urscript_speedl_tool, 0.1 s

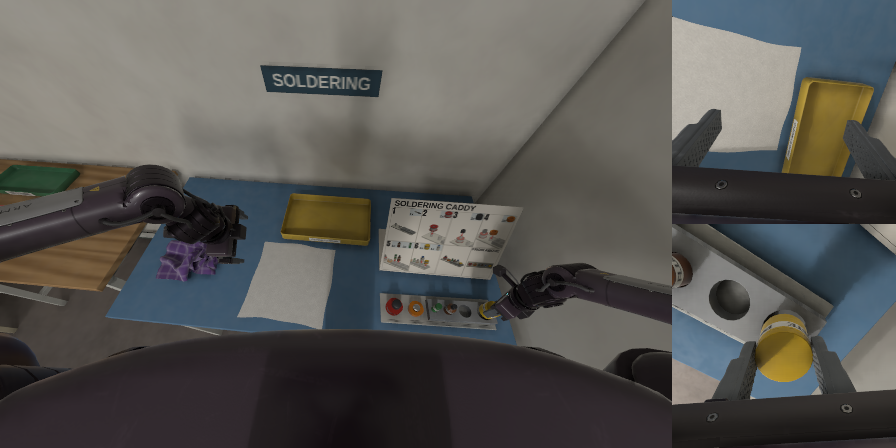R 509 759 159, 0 100 0, 84 0 54, 47. L -259 535 295, 0 94 34, 0 -34 94, 110. Base. Head 0 57. Camera 842, 0 84 54, 100 0 0

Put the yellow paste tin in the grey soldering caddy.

speedl(in_tool([0.001, -0.001, 0.041, 0.00, 0.00, 0.00]), a=5) # right
rq_move(169) # right
speedl(in_tool([-0.001, 0.003, 0.002, 0.00, 0.00, 0.00]), a=5) # left
rq_move(0) # left
set_base([0.000, 0.000, 0.00])
set_head([0.00, 0.00])
